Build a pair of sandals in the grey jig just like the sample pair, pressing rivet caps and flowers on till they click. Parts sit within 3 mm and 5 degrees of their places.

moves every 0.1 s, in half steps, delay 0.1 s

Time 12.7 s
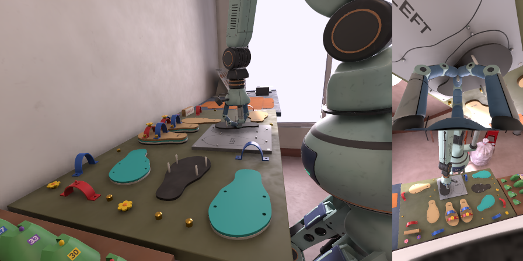C517 R535556432500600505498495600000t500492631i507503632m493504632e550411406

R500500487500514500500
hold
hold
R500500500
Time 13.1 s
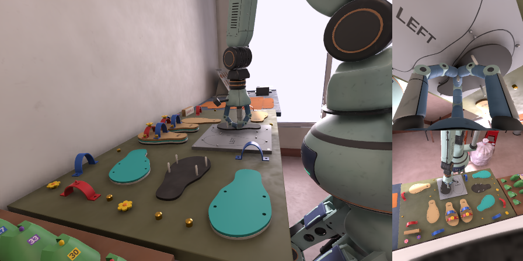C517 R535556431500600505504495600000t500492631i507503632m493504632e549411405

Ri486494489m512494491
R498500501
R494500502500502500500
R496502501
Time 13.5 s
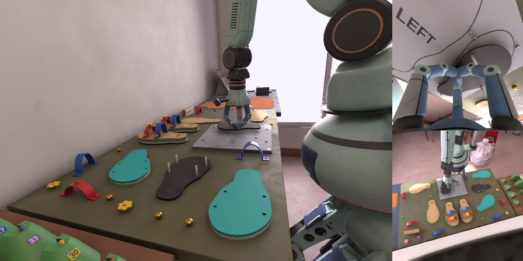C517 R534556431500600505505495600000t500492631i507504632m493504632e549411405

R498504501
R500508500
R500510500
R500510500
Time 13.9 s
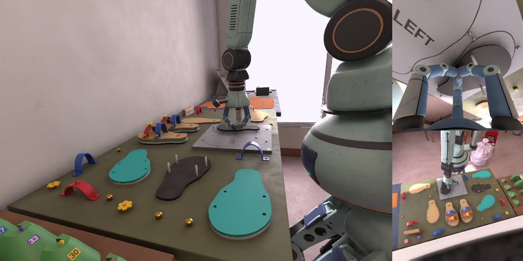C517 R534557431500600504505496600000t500492631i506504632m493504632e548412407

R500510500
R500500500
R500498500
hold
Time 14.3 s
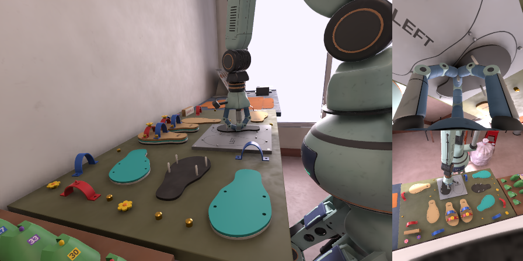C517 R534558431500600505505495600000t500492631i506504632m493504632e548412407

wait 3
Rt500506496i488495491m510495493
R500498500t500503498i495498496m505498497
R500492500t500499500i501500500m499500500
R500484500t500497500i502501500m498501500
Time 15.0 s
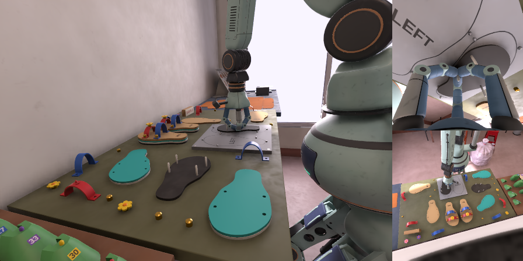C517 R534558431500600505505495600000t500492631i507504632m493504632e548412407

R500468500t500495500i504502500m496502500
R500456500t500490501i508505500m492505500
R500458500
R500466500t500496501m495503500
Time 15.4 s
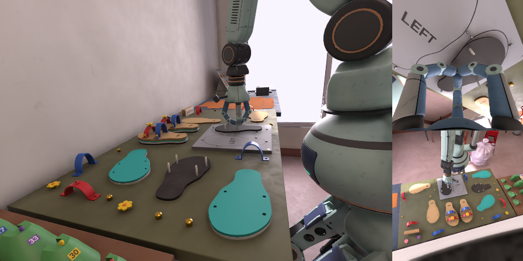C517 R534550431500600505505495600013t500484632i512507632m488507632e554407401

R500482500
hold
hold
hold
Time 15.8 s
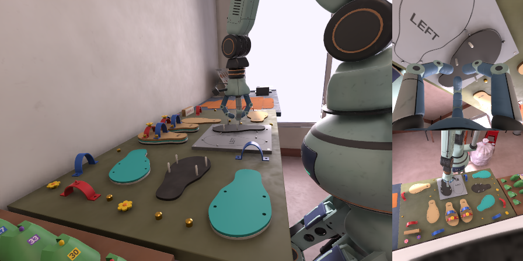C517 R534547431500600505505495600020t500482633i516509633m484509632e555405399

R492500490500496500500t500501500i499499500m501500500
R483500474500490500500
R467502452497480499500
R453504431497470499500
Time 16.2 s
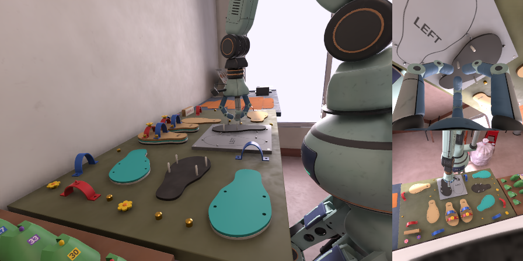C517 R532547427500600505499495600018t500483633i515508633m485509632e554405396

R440506411497464499500
R433508396497460499500
R433510390497456499500
R435512385496456501500
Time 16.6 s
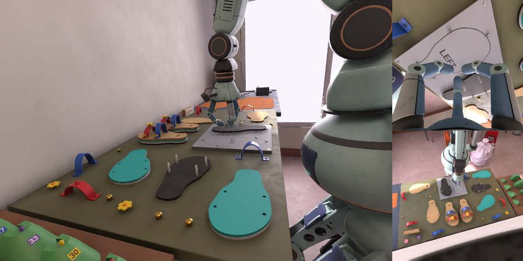C517 R518548407501600504471497596018t500483633i515508633m485509632e547406388

R440512385496456501500
R443510384496456499500
R449510382496456499500
R452512385496458501500
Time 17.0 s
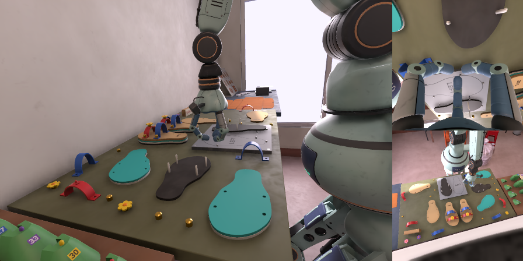C517 R506550382501600502441498581018t500483633i515508633m485509632e540409377

R459510398496462501500
R466510412496466499500
R477508440496476499500
R485506463496486501500
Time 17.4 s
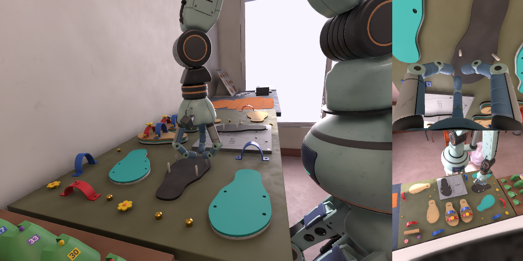C517 R498552363500600501423500564018t500483633i515508633m485509632e535412370

R494502483
R499502496498498501500
hold
R500500500500500500500
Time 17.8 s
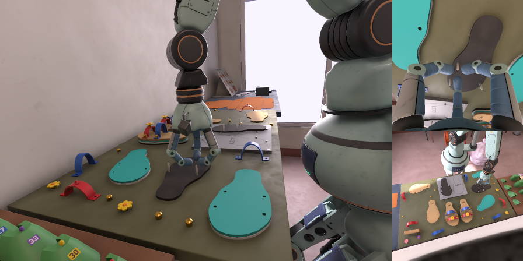C517 R496553358500600500419500558018t500483633i515508633m485509632e534413368

hold
hold
R499506504
R499512504500498500500
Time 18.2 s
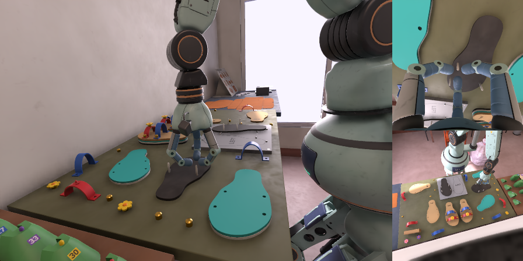C517 R496553358500600500419500558018t500483633i515508633m485509632e533413368

R501518502
R501522502
R500524500
R500520500
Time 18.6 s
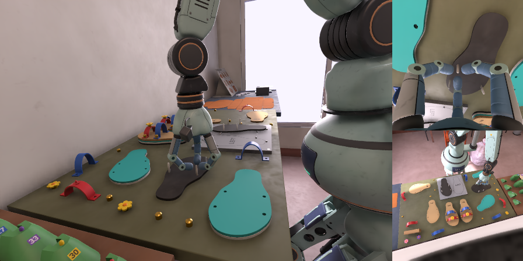C517 R496557358500600500418500558018t500483633i515508633m485509632e530416368

R500516500
R500512500
R500506500
R500502500
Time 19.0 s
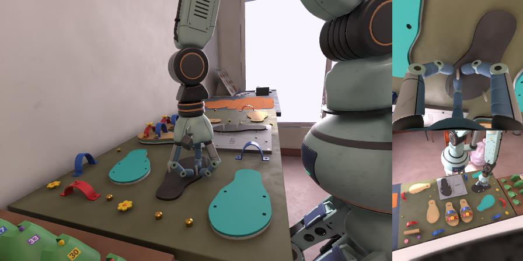C517 R496561358500600500418500558018t500483633i515508633m485509632e528418368

hold
hold
Rt500505500i495498500m504498500
hold
Rt500505500i495498500m504497500
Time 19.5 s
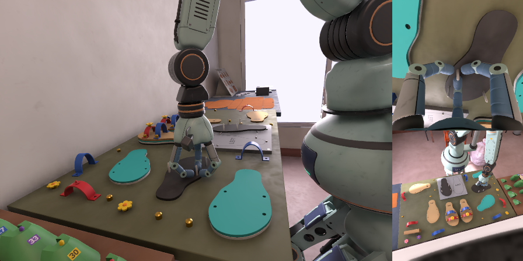C517 R496561358500600500418500558012t500487633i512507633m488508632e528418368

Rt500505500i495497500m504497500
Rt500504500i495497500m504497500
Rt500505500i495497500m504498500
Rt500500499i500500499m504498500
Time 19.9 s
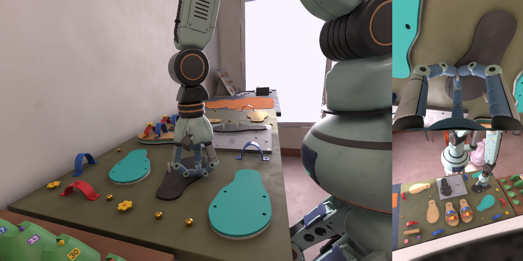C517 R496561358500600500418500558002t500491633i508505634m492505633e528418368

R500504500t500502498i497498497m502499498
R500506500t500505496i492495493m507496494
R500506500t500507495i489494492m508495493
R500506500i490494493
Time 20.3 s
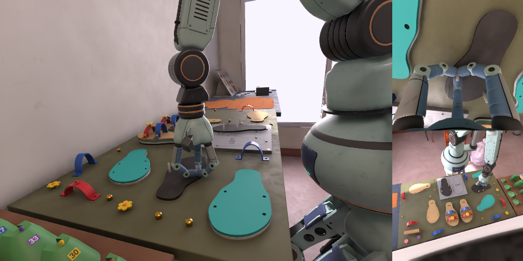C517 R496561358500600500418500558000t500492632i507504632m493504631e527419367

Rt500507495i490494492m509495493
R500506500t500508495i489493492m510494493
Rt500509494i488492490m511494491
R500506500m511494492
hold
hold
R500508500
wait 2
R500498500
R500494500
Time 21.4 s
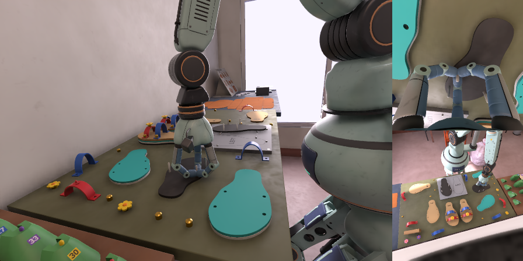C517 R496561358500600500418500558000t500492632i507504632m493504631e527418367

R500490500t500507495i490493492m509495493
R501484502t500506497i492494494m507496495
R499480509500494500500
R498480520500484500500t500506496
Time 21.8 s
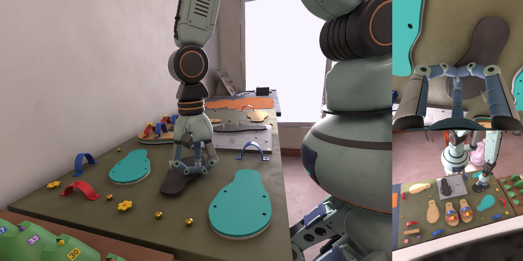C517 R496558359500600500417500556000t500492632i507504632m493504631e530416368

R497480541500468500500i491494493
R498480562501454502500t500507495i490493492m509495493
R503484582499444503500t500508494i489493490m510494492
R510486596499436503500t500509493i487492489m511493491
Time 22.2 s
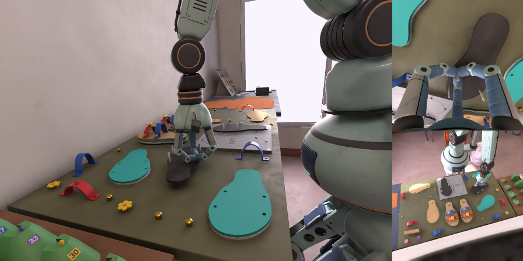C517 R496554372499600499404499527000t500493632i507504632m493504631e533413375

R520486603501432502500
R534488605501430502500
R553492605501430502500
R566494600501430502500
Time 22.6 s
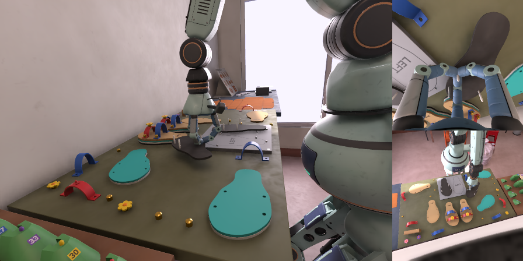C517 R502552392498600497402498482000t500493632i506504632m493504631e537411384

R580498591503430503500
R590504583503432503500
R587510570503438501500
R577514552503448501500
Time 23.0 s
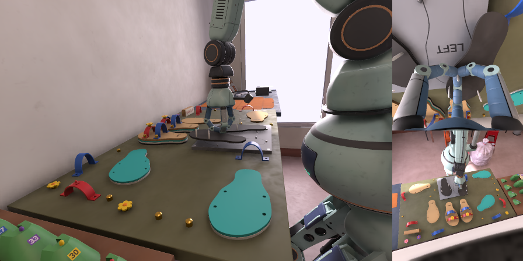C517 R521553412497600496427495432000t500493632i506504632m493504631e546409396

R556514534503462501500
R536512517502476499500
R517508507
hold
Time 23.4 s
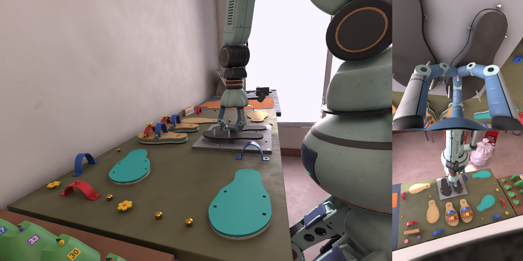C517 R530555418497600497442496419000t500493632i506504632m493504631e548409401

hold
hold
R500502500500496500500
R502504499500490500500
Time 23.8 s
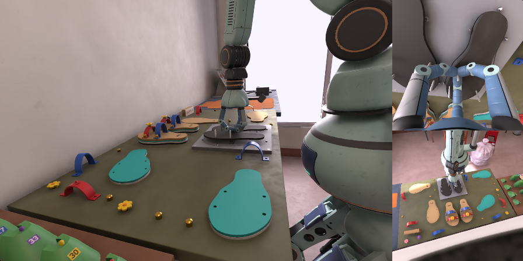C517 R530555418497600497442496419000t500493632i506504632m493504631e548410401

R501506497500492500500
R501506497
R500506500
R500508500
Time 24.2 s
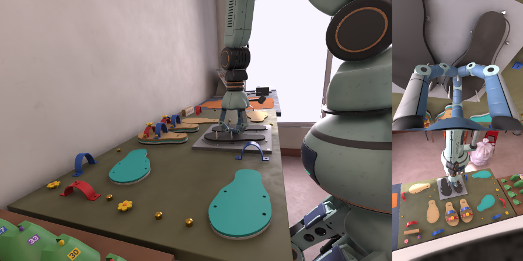C517 R530557417498600497446496416000t500493632i506504632m493504631e547411402

R500510500
R500510500
R500500500
hold
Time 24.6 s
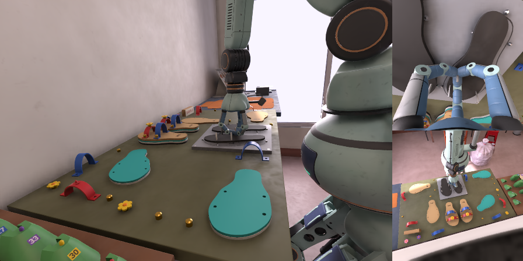C517 R530558417498600497446496416000t500493631i506504632m493504631e546412402

hold
hold
hold
hold
R500498500t500508495i489492491m511495492
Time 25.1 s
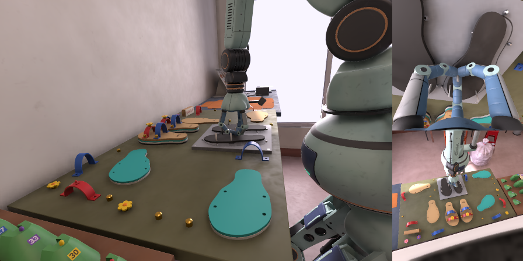C517 R530558417498600497446496416000t500493632i506504632m493504631e546411402

R500496500t500504498i495496497m505497497
R500492500t500499500i501500500m499500500
R498486501t500497500i502501500m498501500
R498468501t500495499i504502499m496502499
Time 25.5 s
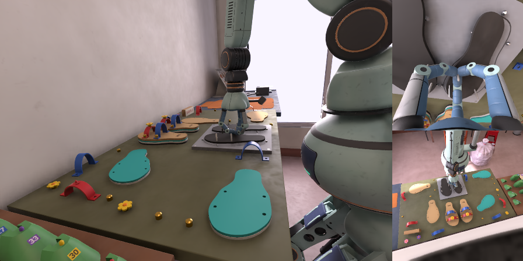C517 R530557417498600497445496416001t500492632i507504633m492504632e546411402

R500456500t500491500i508505499m492505500
R502456499
R500466500m496503501
R498482501i502501501
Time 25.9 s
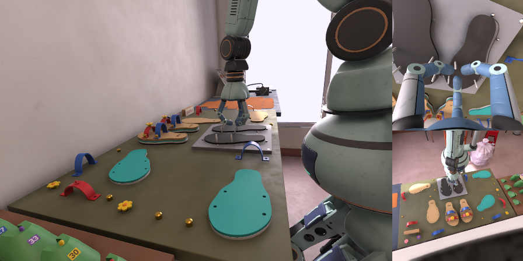C517 R530548417497600497446496416018t500483632i514509632m485508632e553405396

hold
R500500500
hold
hold
